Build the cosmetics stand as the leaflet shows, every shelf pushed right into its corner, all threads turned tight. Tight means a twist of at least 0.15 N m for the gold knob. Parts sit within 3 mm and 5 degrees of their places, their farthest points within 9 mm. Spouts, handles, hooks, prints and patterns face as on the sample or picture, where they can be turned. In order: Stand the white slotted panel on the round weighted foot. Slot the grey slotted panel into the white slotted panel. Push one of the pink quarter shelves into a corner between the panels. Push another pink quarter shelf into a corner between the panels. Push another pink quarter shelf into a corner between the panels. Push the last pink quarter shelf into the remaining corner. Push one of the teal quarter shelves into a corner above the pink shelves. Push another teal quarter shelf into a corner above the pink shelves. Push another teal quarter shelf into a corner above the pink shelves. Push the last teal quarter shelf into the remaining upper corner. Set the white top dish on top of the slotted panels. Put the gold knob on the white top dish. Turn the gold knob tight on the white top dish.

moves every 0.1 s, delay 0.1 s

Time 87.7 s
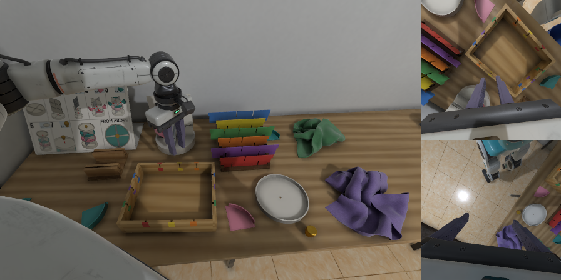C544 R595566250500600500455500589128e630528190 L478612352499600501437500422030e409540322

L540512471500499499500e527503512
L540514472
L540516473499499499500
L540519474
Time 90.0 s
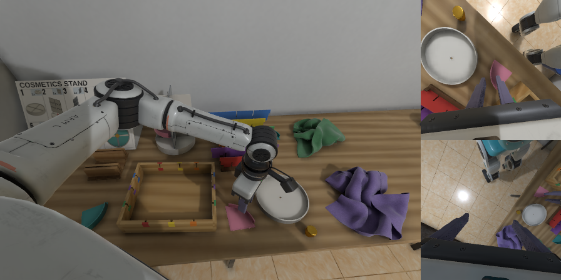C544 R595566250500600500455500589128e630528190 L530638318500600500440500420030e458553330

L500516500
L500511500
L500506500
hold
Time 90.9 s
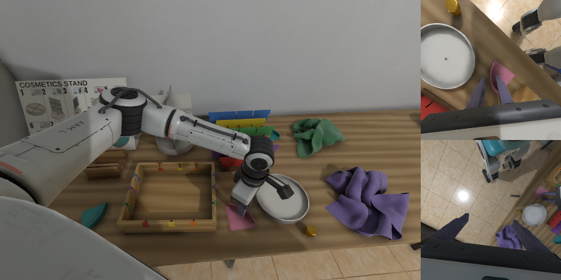C544 R595566250500600500455500589128e630528190 L530644318500600500439500421022e458557329

hold
hold
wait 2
L500495500
L500488500500501500500
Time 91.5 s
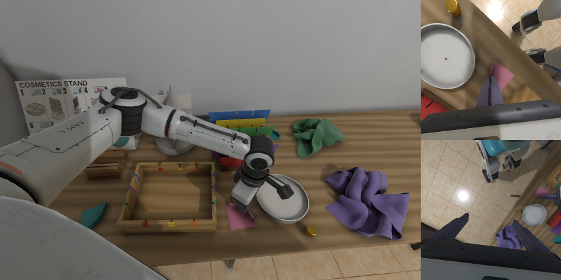C544 R595566250500600500455500589128e630528190 L530644318500600500439500421004e458557329

L499477504500504500500
L497467511500508500500e495481504
L494462522500517500500e489475505
L490463531500525500500
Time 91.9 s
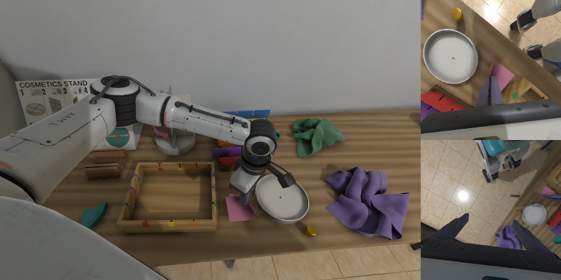C544 R595566250500600500455500589128e630528190 L529632321500600500432500427004e456552330

L482471537500529500500
L473480539500530501500
L467489540500530501500
L464495540500530500500
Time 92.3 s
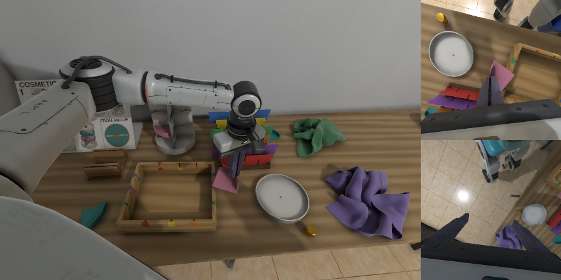C544 R595566250500600500455500589128e630528190 L520620337500600500407500463004e447544331

L464497539500530500500e473494498
L465498540501531500500
L467498542501531500500
L468499543500530501500
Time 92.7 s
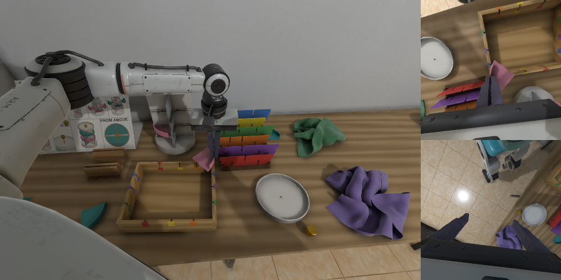C544 R595565250500600500455500589128e630527190 L504619356501600500400501509004e435542331

L470499544500530501500
L471500543501530500500
L473500539501527500500e500499500
L477500533501521500500e502497500
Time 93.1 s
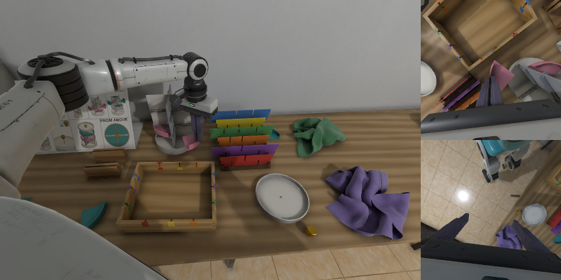C544 R595565250500600500455500589128e630527190 L491619374500600499414501551004e431543330

R500500500 L485499523501514500500
L492500514501508501500
L497500506501504501500
L499500501
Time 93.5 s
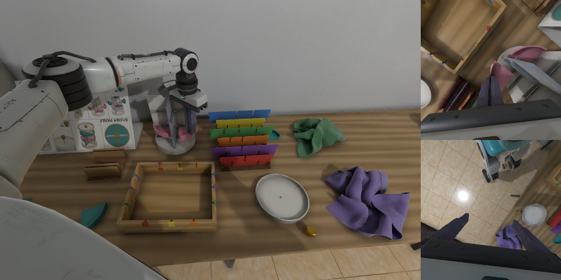C544 R595566250500600500455500589128e630528190 L485619384500600499425500566004e433543330

hold
hold
hold
L494500505
L489501509500501501500
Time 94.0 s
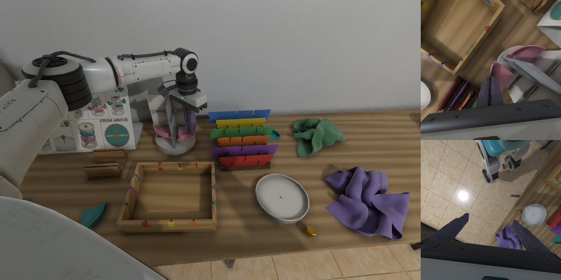C544 R595566250500600500455500589128e630528190 L485619384500600500425500567004e433543330

L489502508
L493503506500500500500
L496503504499500498500
L498503502497500496500
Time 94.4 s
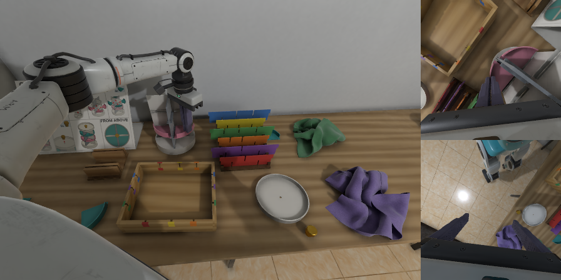C544 R595566250500600500455500589128e630528190 L481619387499600500426500567004e433543330

L498502502
L499502501499500499500
L498502502
L496502503499500499500
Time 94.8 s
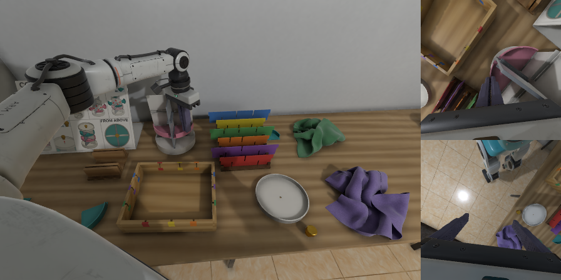C544 R595566250500600500455500589128e630528190 L480620388503600497426504567004e433544330

L493502504
L491503505499500499500
L489504506499499499500
L488504506
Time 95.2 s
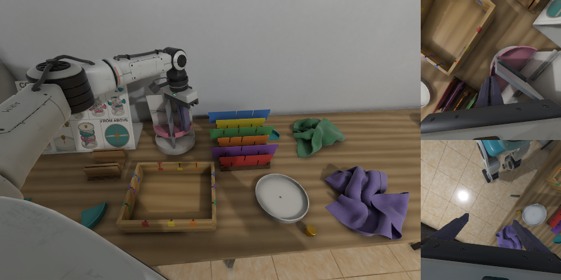C544 R594566250500600500455500589128e630528190 L479620389505600495427507568004e433545331

L489505505
hold
L495505502501499502500
L499505500503499503500
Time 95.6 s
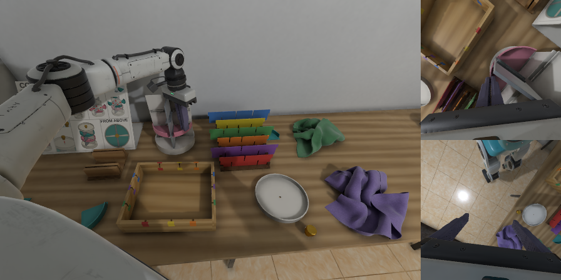C544 R594566250500600500455500589128e629528191 L478619389506600495427508567004e433545331

L501504499504499505500
L500501499504500505500
L500500499502500503500
hold
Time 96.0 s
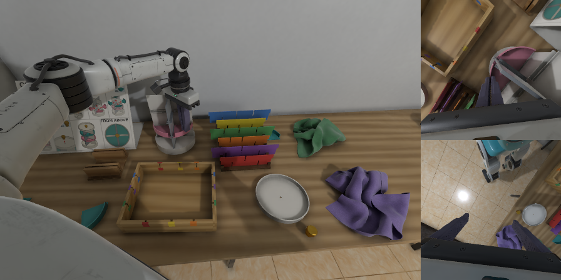C544 R595566250500600500455500589128e630528190 L479620389500600500426500567004e432544330

hold
L495502502496500497500
L491503504493501493500
L487504505
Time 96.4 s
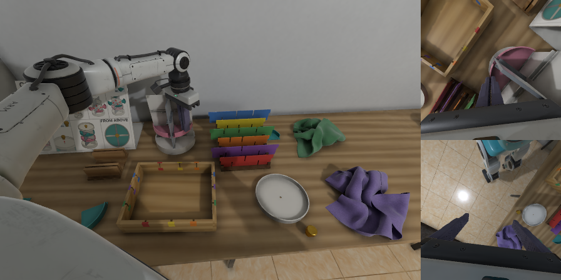C544 R595566250500600500455500589128e630528190 L479620389502600498426503567004e433544330

L485506505499500500500
L486507506
L489508505
L496507503
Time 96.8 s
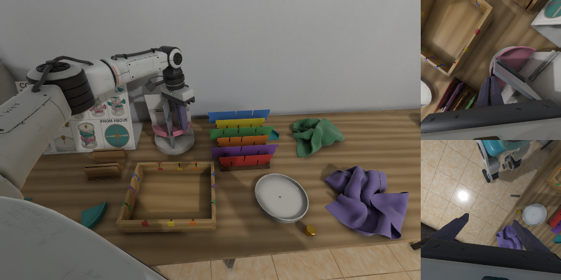C544 R594566250500600500455500589128e629528191 L477619390506600494427509568004e433545331

L501507501501499502500
L503506500503500504500e499496499
L502502500505500506500
hold
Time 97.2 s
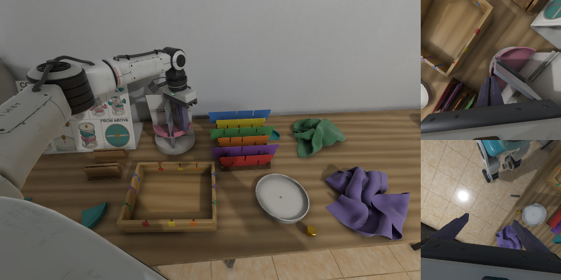C544 R595566250500600500455500589128e630528190 L478620389502600497427503568004e433544330

L502500500
hold
hold
L501500501501500500518
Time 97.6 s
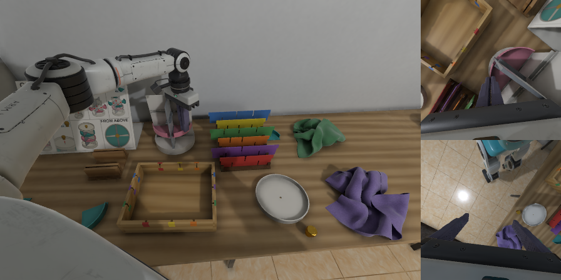C544 R595566250500600500455500589128e630528190 L478620389499600499426500568004e433544330

hold
hold
L502499500
hold
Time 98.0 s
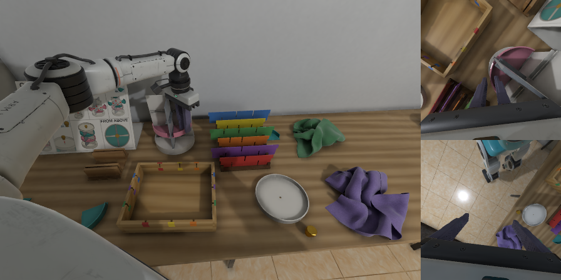C544 R595566250500600500455500589128e630528190 L478620389499600500426499568022e433544330

hold
hold
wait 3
L500495500
L501488499
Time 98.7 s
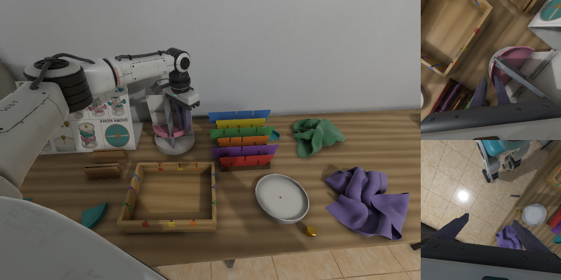C544 R595566250500600500455500589128e630528190 L479620389499600500426499568022e433544330

L505481491499501500500
L509479482499501500503
L505485473
L496493466500501500500
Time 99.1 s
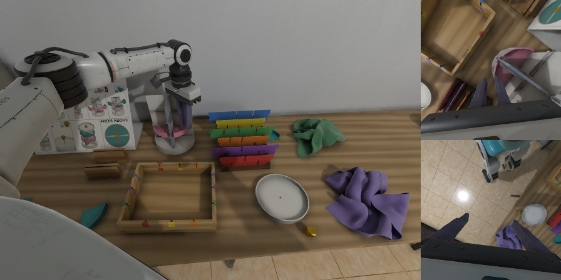C544 R595566250500600500455500589128e630528190 L481613385499600499427500568022e431541330

L481500462e460497486
L469504460e453498481
L464505459499501499500e451501476
L463505459499501500503e454501473
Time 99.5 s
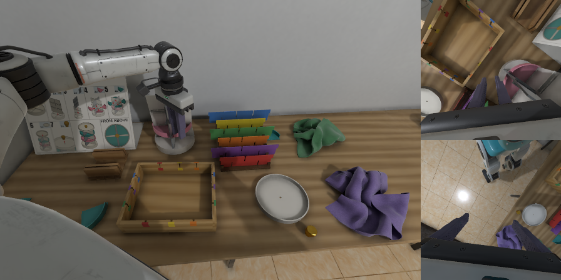C544 R595566250500600500455500589128e630528190 L474612369499600500428499569025e414539324

L463505458499501500500
L463505458499501500500
L462506459
L462507460499501500500
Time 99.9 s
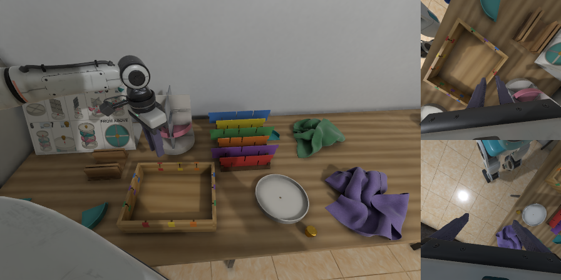C544 R595566250500600500455500589128e630528190 L457614351500600501429499570028e394540311

L461508461
L461508462499501500503
L460509463499501501500
Re500500499 L460510465499501501500e478502447
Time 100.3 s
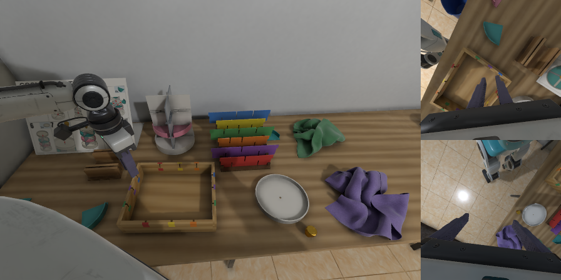C544 R595566250500600500455500589128e630528190 L438618331500600501430500571028e376540285

L460511465499501500500e482502444
L459512466499501500500e486498441
L458512467e491495441
L458513468500501501500e497495442
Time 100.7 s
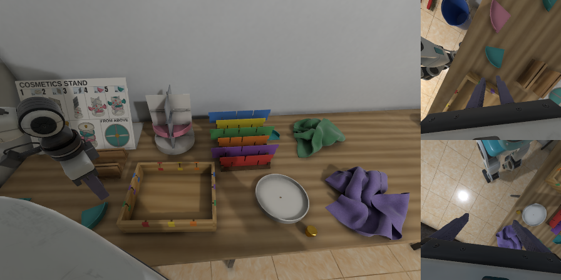C544 R595566250500600500455500589128e630527190 L422622318500600500431500572031e370540265

L457514469
L457514470500501500500
L457514470e509490453
L458514470499501500500e510491460
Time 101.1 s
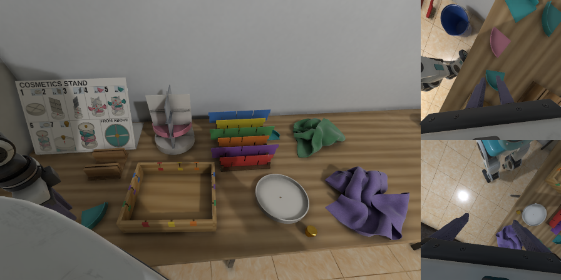C544 R595566250500600500455500589128e630527190 L403628304500600500432500573031e370537240

L462513473e509482474
L468511478500501501500e508477486
L477507485e505480494
L486504491e503487498
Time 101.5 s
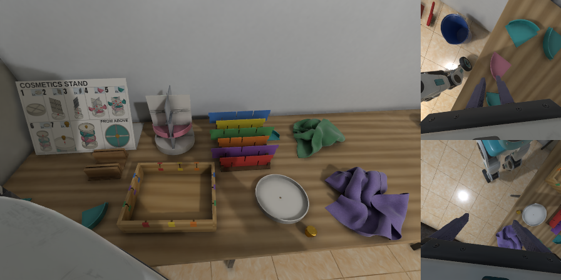C544 R595566250500600500455500589128e630527190 L386634292500600500433500574031e374530228

L493502496e501493500
hold
L500500500
hold
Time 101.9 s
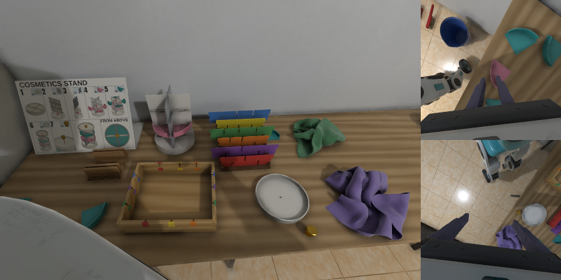C544 R595566250500600500455500589128e630527190 L382634290500600500433500574031e375526227

hold
L500504500e499498504
L499509499e498496509
L499515499500501500500e496495515
L499519500e495495519
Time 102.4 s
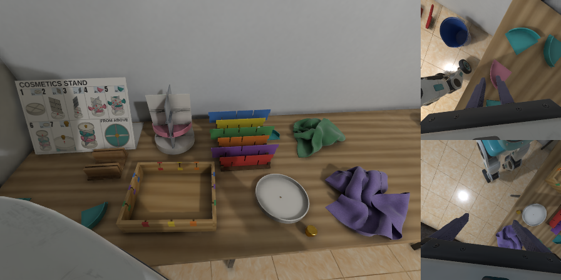C544 R595566250500600500455500589128e630527190 L382636290500600500433500574031e375525229

L500517500e495496518
L500511500e497498513
L500505500e499499507
hold
